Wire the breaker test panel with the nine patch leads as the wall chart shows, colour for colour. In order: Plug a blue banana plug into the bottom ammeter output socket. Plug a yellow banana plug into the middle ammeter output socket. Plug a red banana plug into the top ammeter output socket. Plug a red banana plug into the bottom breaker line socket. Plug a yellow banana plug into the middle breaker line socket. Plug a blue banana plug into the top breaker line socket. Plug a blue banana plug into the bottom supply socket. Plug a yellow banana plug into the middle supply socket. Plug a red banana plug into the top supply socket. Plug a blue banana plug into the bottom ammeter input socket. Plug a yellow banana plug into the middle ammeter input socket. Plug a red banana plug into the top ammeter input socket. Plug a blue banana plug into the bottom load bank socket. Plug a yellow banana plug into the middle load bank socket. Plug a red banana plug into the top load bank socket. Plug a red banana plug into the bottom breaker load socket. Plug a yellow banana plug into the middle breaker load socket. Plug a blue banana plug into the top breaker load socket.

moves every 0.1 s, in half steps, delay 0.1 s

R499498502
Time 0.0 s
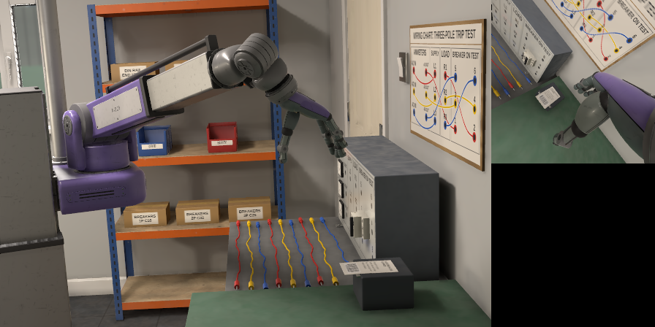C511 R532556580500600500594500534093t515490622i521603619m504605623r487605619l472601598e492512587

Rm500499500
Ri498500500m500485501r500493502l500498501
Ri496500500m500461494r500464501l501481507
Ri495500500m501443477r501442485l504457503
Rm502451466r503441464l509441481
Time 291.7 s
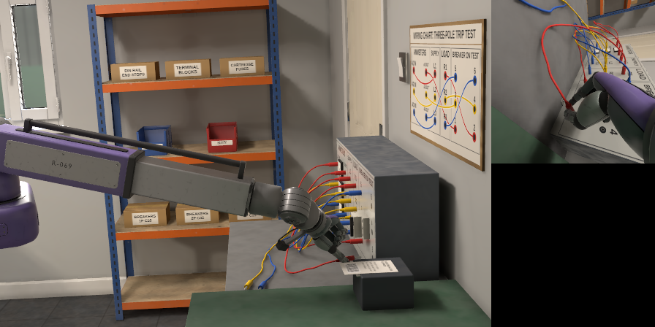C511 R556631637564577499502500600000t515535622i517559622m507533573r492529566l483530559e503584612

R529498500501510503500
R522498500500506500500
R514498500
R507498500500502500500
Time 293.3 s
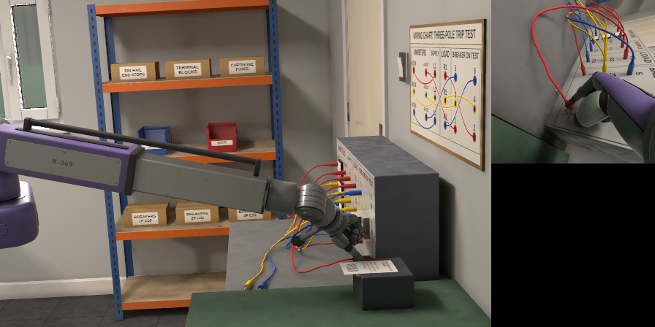C511 R565631637563578495508500600000t517537622i517558622m507533570r492529564l482531557e510584613

R519502496
R522502495t502530484
R519500496
hold
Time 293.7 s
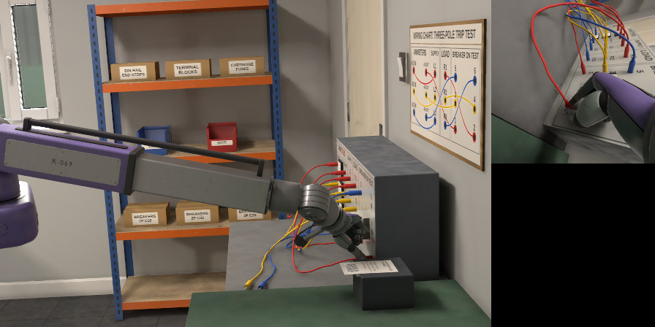C511 R567631637562578495508500600000t518537622i517558621m507533570r493529564l483531557e512584613

hold
hold
R506502499
R498502499
R494502498
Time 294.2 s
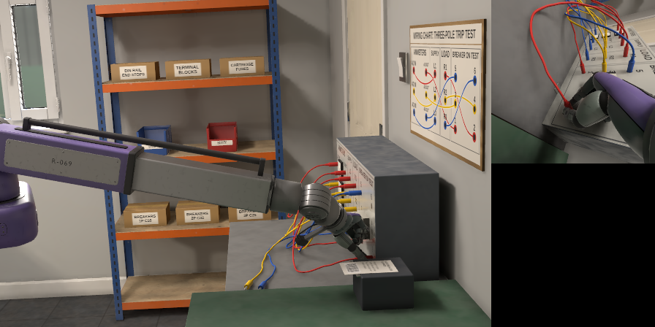C511 R567630637563578495508500600000t519537622i516558621m507533570r493529564l483531557e512584613

R494500498
R494500498
Rt503529485
hold
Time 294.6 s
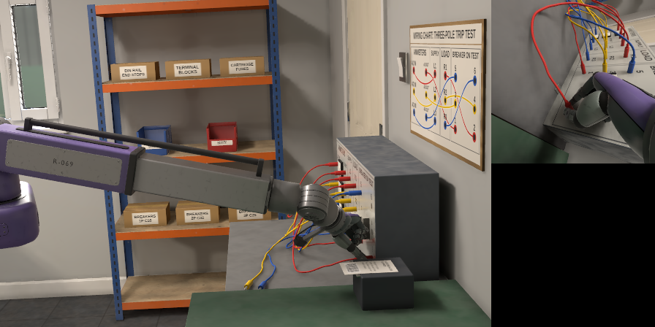C511 R566631637563578495508500600000t517537622i516558622m507533570r493529564l483531557e511584613

R498498499
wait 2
Rt502523489i504477491
Rt501508497i501492498
Rt500499500i500501500r500500499
Rr500501500
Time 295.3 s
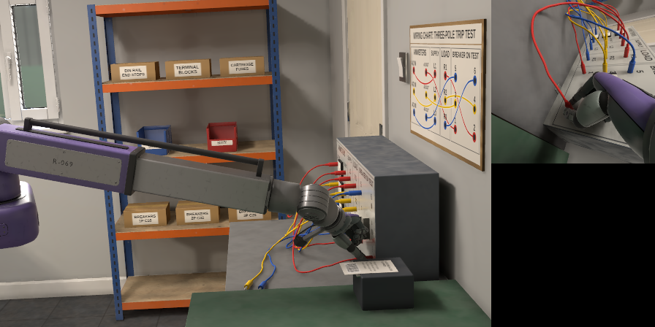C511 R566631637563578495508500600000t517536622i516560622m507533570r493529564l483531557e511584613

Rt500499500r499500500
Ri499500500r499500500
Rt500498499i499502500r500499500
Rt500494500i499506501m500500504r500500503l500500503
Rt499493500i499508501m500501505r500501507l500500505
